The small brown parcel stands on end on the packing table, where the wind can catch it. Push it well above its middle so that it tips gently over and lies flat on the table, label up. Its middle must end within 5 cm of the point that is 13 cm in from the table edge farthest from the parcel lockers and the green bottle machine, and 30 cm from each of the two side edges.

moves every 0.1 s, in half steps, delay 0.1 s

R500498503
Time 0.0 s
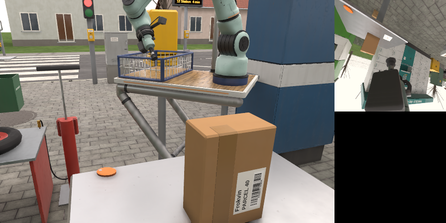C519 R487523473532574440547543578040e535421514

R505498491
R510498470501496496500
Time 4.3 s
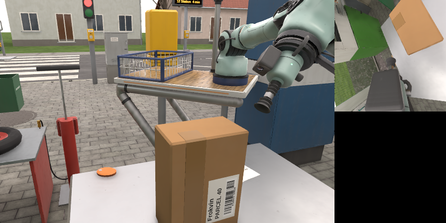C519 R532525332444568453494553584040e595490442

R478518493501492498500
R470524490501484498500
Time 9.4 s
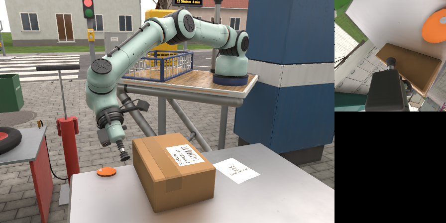C519 R473570372541562433500574568040e507496467

R528500506
R531498506
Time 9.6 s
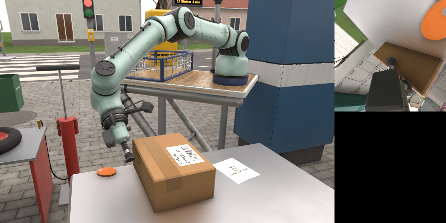C519 R476571373540562433500574568040e507493467

R534498506
R535498507
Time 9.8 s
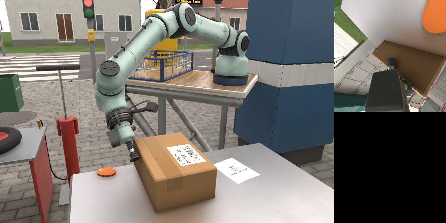C519 R479571373540562432500574568040e508490468

R538496507
R538498507
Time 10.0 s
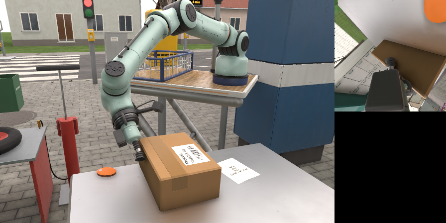C519 R482571374540562433500574568040e508487468

R537498508
R532498507
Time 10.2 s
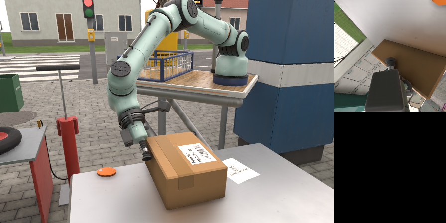C519 R487571374540562433500574568040e509485468

R528498506
R518496503
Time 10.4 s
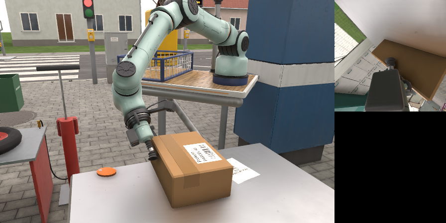C519 R491571375540562433500574568040e510482469

hold
hold
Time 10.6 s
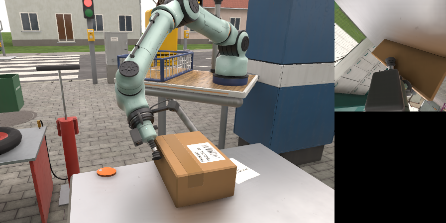C519 R492571375540562433500574568040e510481469

R500498503
R498498503
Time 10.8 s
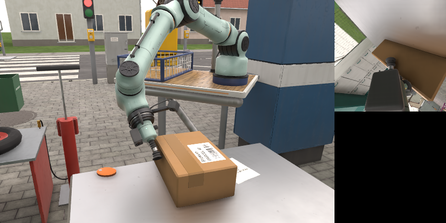C519 R492571375540562433500574568040e510481469

R484494498
R471486492
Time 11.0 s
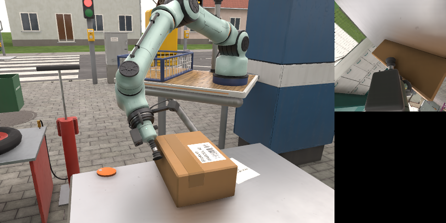C519 R492571375541562433500574568040e510481469

R461468488
R459450488
